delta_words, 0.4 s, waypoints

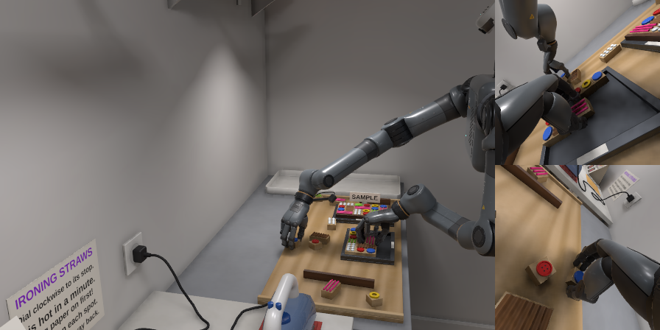R 139 678 1503, -9 99 7, -62 0 -79, 43, tips 17 17 123, 26 77 124, 6 76 124, -13 40 67. L 389 669 1478, -22 97 6, 93 23 -27, 27, tips 17 -25 124, 25 -68 125, 6 -69 125, -14 -42 57. Base. Camera 709, -1 26 97, 100 3 0

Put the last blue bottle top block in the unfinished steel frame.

R right 0 close 13t500504500i500498501m500497500r500500500 L right 0 open 2t500501500i500498500m500499500r500501501 B500500500
